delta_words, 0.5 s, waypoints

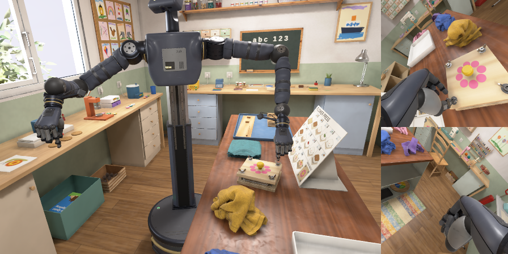R -502 334 805, -1 100 0, 6 0 -100, 0, tips 21 44 80, 17 48 125, 6 43 74, -10 40 66, -22 39 60. L 388 528 1010, -1 100 0, 22 0 98, 4, tips 15 -33 124, 15 -60 126, 6 -44 74, -10 -40 66, -21 -39 60. Base. Camera 629, -2 34 94, 100 5 0

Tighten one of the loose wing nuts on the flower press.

R right 0 tipaway 0t500500500i500500500m500500500r500499501l500500500 L right 2 down 2 away 2 ccw 51 close 1t500499500i500500500m500500499r500500500l501500499 B500500500
